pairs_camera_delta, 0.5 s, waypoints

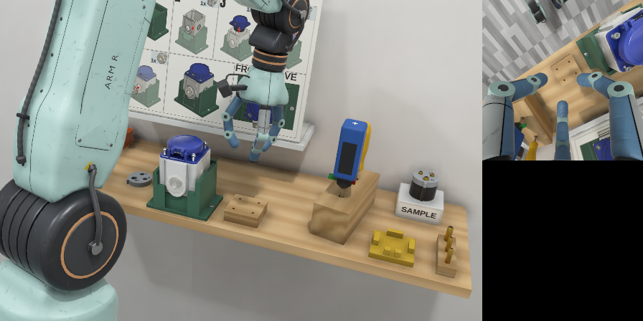R 19 -27 983, -18 90 40, -16 -42 89, 47, tips 0 -32 147, 27 15 146, -27 15 146. Base. Camera 591, 6 -89 -46

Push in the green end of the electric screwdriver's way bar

position x=+70 y=+35 z=-65 rotation rx=+4.7 ry=-11.2 rz=-12.0 grip=+27 thumb thumb_x=+0 thumb_y=-16 thumb_z=+0 index index_x=+15 index_y=+9 index_z=+0 middle middle_x=-15 middle_y=+9 middle_z=+0 | base forward=+0 left=+0 turn_left=+0.0
